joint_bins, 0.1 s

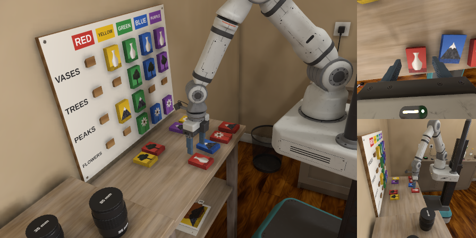R joints -47 37 117 0 23 41, 387 352 832, 4 4 -100, 11 -99 -4, 72. Torso joints 500. Camera -200 1028 1436, 62 -63 -47, -74 -66 -9

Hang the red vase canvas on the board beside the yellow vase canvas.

127 128 127 127 130 131 168 128
